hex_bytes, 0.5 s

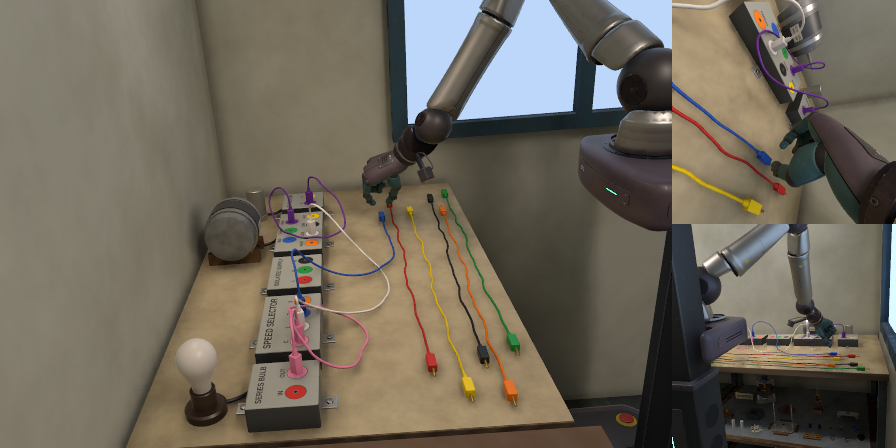R 64 525 1326, 0 89 46, -100 0 -1, 11, tips 16 28 124, 15 65 125, 7 43 74, -10 41 66, -21 39 60. Base. Camera 580, -3 40 92, 100 8 0

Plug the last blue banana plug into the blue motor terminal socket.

8588089908004DA7F5E28800800800800800800800800800800800800800800800800800800
